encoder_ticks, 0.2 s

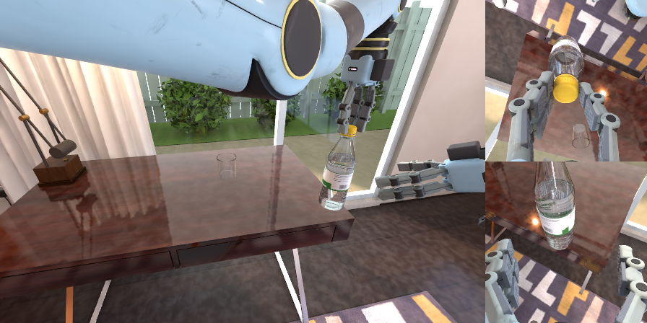R joints 42 -6 57 52 -79 -74, 641 5 233, 22 83 -50, 97 -25 0, 104. L joints 70 -13 40 -4 -109 -103, 651 106 321, 0 -1 -100, -92 39 0, 30. Torso joints 522. Head 34 28. Camera 148 50 476, 73 49 -47, 56 -83 0
2529,1982,2691,2644,1152,1205,104,2839,1904,2498,1998,810,881,30,522,2435,2368

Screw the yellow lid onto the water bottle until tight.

2517,2013,2737,2671,1114,1222,104,2794,1960,2571,2010,784,850,0,522,2435,2368
